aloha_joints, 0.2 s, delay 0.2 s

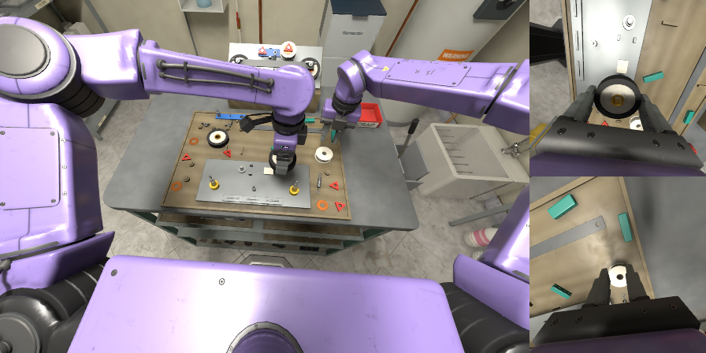R joints 122 34 52 94 92 85 32, 532 -174 74, -1 0 -100, -18 -98 0, 30. L joints 120 15 71 102 -37 -89 12, 415 -23 116, 0 -1 -100, 100 -5 0, 75. Torso joints 727. Base. Head 4 61. Camera 115 5 545, 48 3 -88, 7 -100 0
[2.094, 0.258, 1.240, 1.777, -0.641, -1.555, 0.205, 0.80, 2.124, 0.593, 0.901, 1.639, 1.608, 1.475, 0.562, 0.32, 0.727, 0.000, 0.000, 0.000, 0.071, 1.066]

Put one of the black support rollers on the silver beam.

[2.146, 0.142, 1.291, 1.836, -0.611, -1.505, 0.329, 0.69, 2.013, 0.534, 0.882, 1.364, 1.628, 1.482, 0.247, 0.32, 0.727, 0.000, 0.000, 0.000, 0.071, 1.065]
